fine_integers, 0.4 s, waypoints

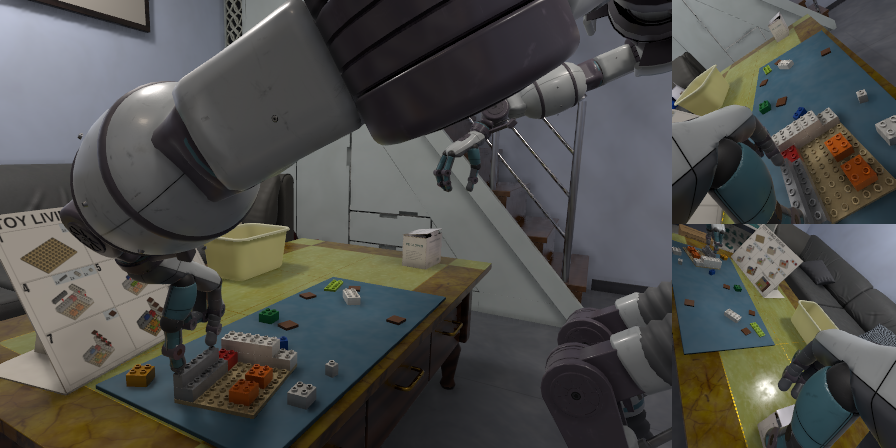R 543 -458 276, 0 0 -100, 70 71 0, 50, tips 22 23 153, 30 93 155, 6 93 154. L 630 464 76, 1 -2 -100, -28 96 -2, 39, tips 22 -18 153, 21 -100 155, 9 -54 93. Camera 105 865 369, 55 -82 -16, -83 -56 1
54270,-45827,27602,11924,29037,41,4990,2172,2271,15315,2982,9300,15479,587,9301,15441,63009,46381,7630,-4503,30987,-303,3884,2151,-1798,15312,2126,-10000,15457,869,-5445,9300

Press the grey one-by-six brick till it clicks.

54243,-45784,27647,11921,29037,42,5024,2170,2296,15314,2980,9324,15493,584,9283,15353,62994,46399,8230,-4625,30995,-198,3877,2179,-1739,15315,2187,-9930,15514,871,-5447,9313
